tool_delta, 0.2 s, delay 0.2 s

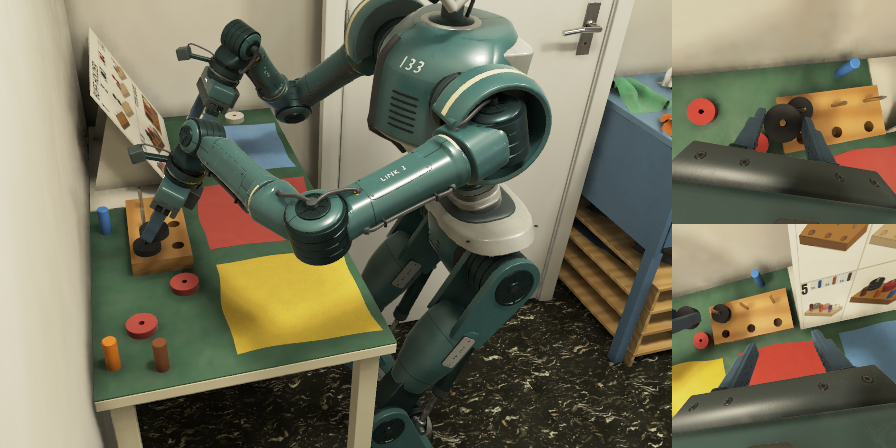R -265 618 1254, -47 87 -15, -30 0 95, 75. L -303 692 1017, -49 87 3, 5 -1 100, 50. Base. Camera 1583, 2 55 83, 100 -4 0

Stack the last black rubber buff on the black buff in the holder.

R500500500 L519529517500501500496 B500500500
